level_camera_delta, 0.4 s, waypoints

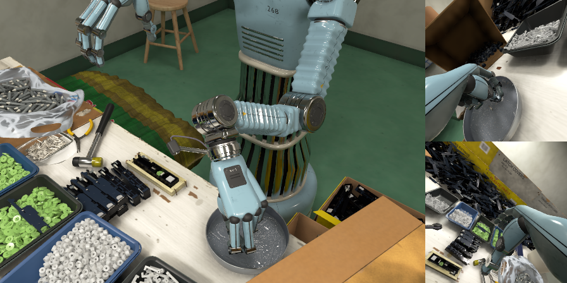R -166 308 651, 0 100 0, -65 0 -76, 108, tips 16 23 126, 25 155 127, 7 155 127, -11 156 122, -28 156 103. L 46 604 423, -2 100 4, -36 -5 93, 0, tips 16 -86 124, 26 -95 127, 6 -92 125, -9 -62 60, -21 -61 52. Camera 626, 0 64 76, 100 -1 0

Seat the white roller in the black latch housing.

R500500500 L500490500500500500500t503485492i497511496m500507497r499497498l500499498
